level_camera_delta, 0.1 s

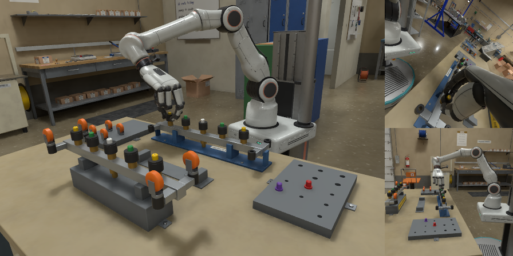R -102 293 996, 1 100 0, 82 0 -57, 26, tips 21 43 177, 33 91 178, 9 91 178, -14 57 93, -31 56 84. Base. Camera 402, -2 33 94, 100 5 0

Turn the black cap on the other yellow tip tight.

R500500501500504500484t500506499i500498500m500496498r500500498l501500499 B500500500
